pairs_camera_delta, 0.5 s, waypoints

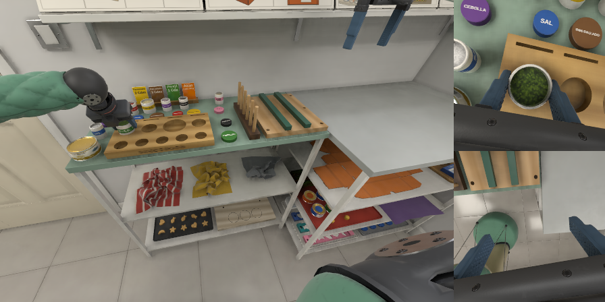R 358 -280 445, 0 75 67, 94 -22 25, 110. L -366 -92 623, -10 31 94, 98 -13 15, 53. Base. Camera 397, 0 -74 -67

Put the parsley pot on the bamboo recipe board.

R: position x=+0 y=+0 z=+0 | L: position x=+0 y=+2 z=+2 rotation rx=-0.1 ry=+0.3 rz=-0.3 grip=+15 | base forward=+0 left=+0 turn_left=+0.0
